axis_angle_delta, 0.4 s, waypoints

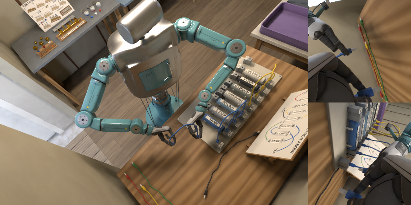R 515 -107 162, 85 15 -50, -17 99 0, 3, tips 16 35 124, 16 61 125, 7 45 62. L 548 35 162, 85 -15 -50, 17 98 0, 2, tips 15 -35 124, 16 -60 125, 7 -45 62. Base. Camera 795 -135 1147, -50 4 -87, 42 89 -20

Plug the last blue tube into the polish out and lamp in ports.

right position: 0.0 0.0 0.0; gripper: 0.0; thumb: 0.1 1.6 -0.5; index: 0.3 -1.6 -0.6; middle: 0.0 0.0 0.0
left gripper: 0.0; thumb: 0.2 -1.6 -0.5; index: 0.3 1.5 -0.5; middle: 0.0 0.0 0.1
base: -2.7 1.2 2.7
